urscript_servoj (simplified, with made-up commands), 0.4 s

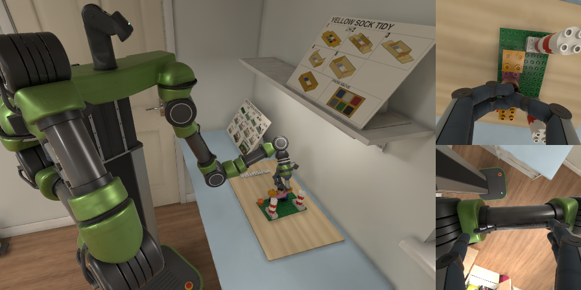R joints 3 79 131 2 110 -2, 246 -234 1394, 0 0 -100, 100 0 0, 126, tips 0 -75 146, 12 74 147, -12 74 147. L joints 55 16 101 42 -106 111, 406 568 884, 1 1 -100, 87 -49 0, 0, tips 0 4 126, 12 -1 126, -12 -1 126. Torso joints 595. Base. Camera 726 -325 1699, -54 65 -54, 76 65 2
right: servoj([0.0518, 1.3772, 2.2893, 0.0358, 1.9188, -0.0271])
right: rq_move(0)
right: set_thumb([0.000, -0.075, 0.146])
right: set_index([0.012, 0.074, 0.147])
right: set_middle([-0.012, 0.074, 0.147])
left: servoj([0.9677, 0.2776, 1.7578, 0.7310, -1.8544, 1.9424])
left: rq_move(255)
left: set_thumb([0.000, 0.004, 0.126])
left: set_index([0.012, -0.001, 0.126])
left: set_middle([-0.012, -0.001, 0.126])
set_torso([0.595])
set_base([0.000, 0.000, 0.0000])

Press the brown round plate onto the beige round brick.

right: servoj([0.0532, 1.3831, 2.2891, 0.0366, 1.9139, -0.0281])
left: servoj([0.9676, 0.2988, 1.8036, 0.7496, -1.9091, 1.9958])
left: set_thumb([0.000, -0.007, 0.117])
left: set_index([0.012, 0.008, 0.122])
left: set_middle([-0.012, 0.008, 0.123])
set_base([0.000, 0.000, -0.0010])
